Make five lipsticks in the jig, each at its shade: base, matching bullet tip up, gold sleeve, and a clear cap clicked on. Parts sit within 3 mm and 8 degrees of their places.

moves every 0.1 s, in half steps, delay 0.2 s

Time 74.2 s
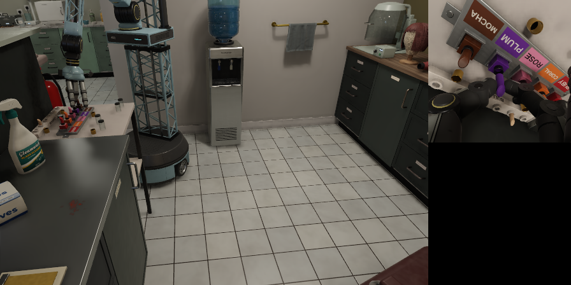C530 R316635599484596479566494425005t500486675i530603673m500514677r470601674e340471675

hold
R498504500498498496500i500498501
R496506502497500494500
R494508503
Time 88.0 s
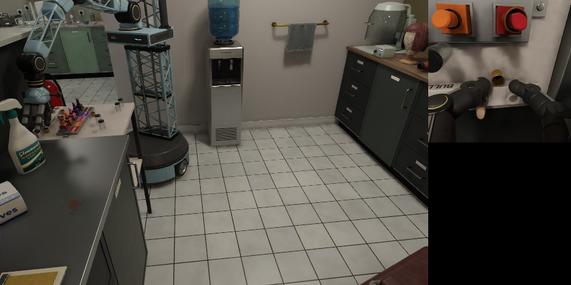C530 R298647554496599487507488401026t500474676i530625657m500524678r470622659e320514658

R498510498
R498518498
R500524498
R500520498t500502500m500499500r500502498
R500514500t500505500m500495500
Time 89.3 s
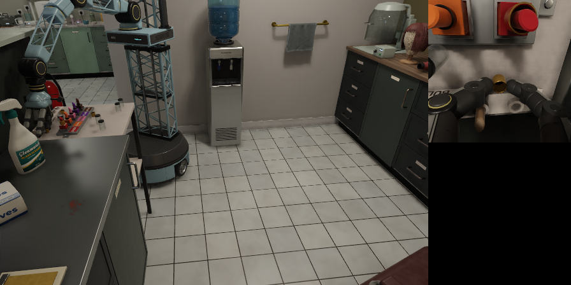C530 R298652554496599488507488401015t500480676i530622659m500518677r470620661e320518657

R514456525502512500500t500524489i500492506m500462480r500495504
R526444542502520500500i500492505m500461479r500495503
R537438553504526502500i500492505r500494504
R540442561504532502500i500492505e538414525
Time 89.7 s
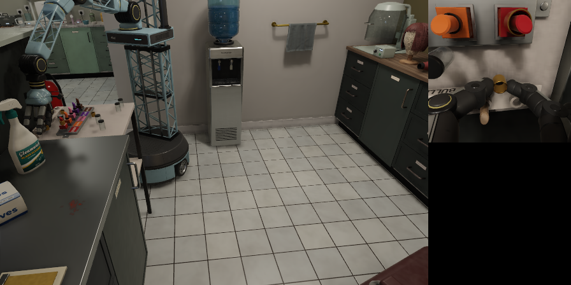C530 R300646558495599488501488401014t500481675i530612667m500518677r470611668e323507659

R542448563506532499500i500492505r500495503e539420527
R538452565506532497500i500492505
R540458561506530499500i500493504m500462480
R537468557506530499500
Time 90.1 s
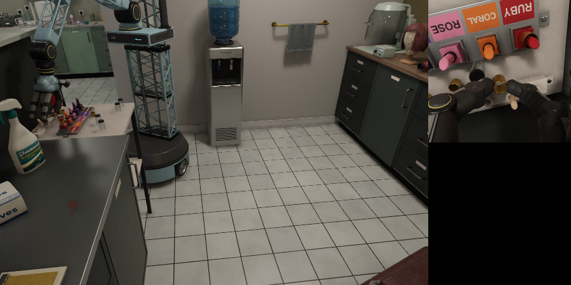C530 R308635569493599491481490402014t500481675i530604672m500518677r470605672e329493663

R532482547506524499500r500498501
R521494536504518498500
R514506523502512498500
R507512511502506500500
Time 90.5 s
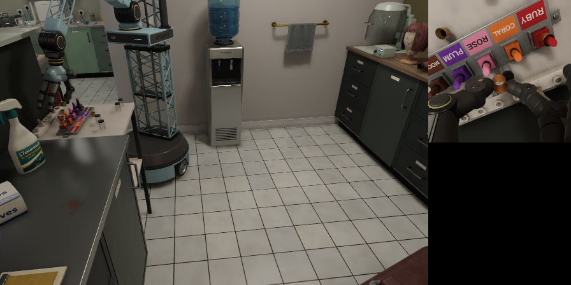C530 R315628580492600496462493408014t500481675i530598675m500518677r470603673e337482668

R502508504502502500500i500499500r500498501
hold
R500500500
Ri500498501r500498501
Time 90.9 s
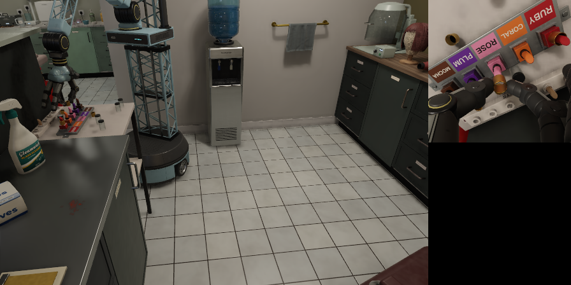C530 R317630584493600497456494410014t500481675i530597676m500518677r470601674e339481668

hold
hold
R500504502494500503500
R502510502490500505500
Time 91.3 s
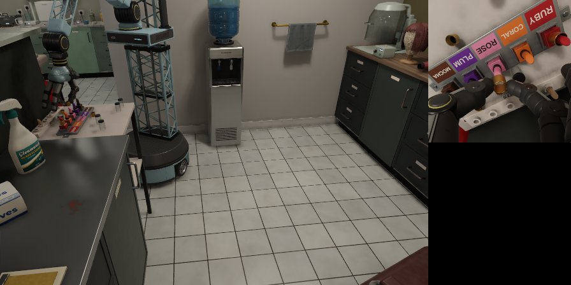C530 R317630584493600497456494410014t500481675i530595676m500518677r470599675e339481668

R504518502
R502524502
R498530500
R498530500
